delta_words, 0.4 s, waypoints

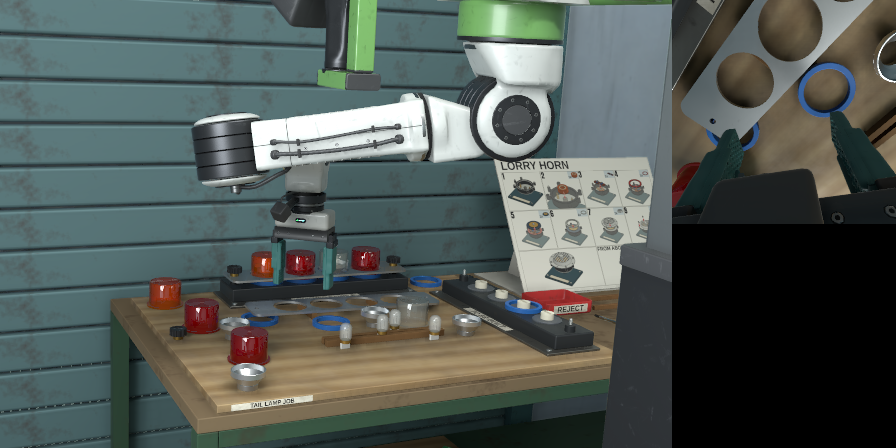R -37 419 1587, 1 100 0, 96 -1 -27, 80. Base. Camera 511, 1 20 98, 100 -5 0

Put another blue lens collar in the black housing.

R left 76 down 13 near 8 cw 8 B500500500
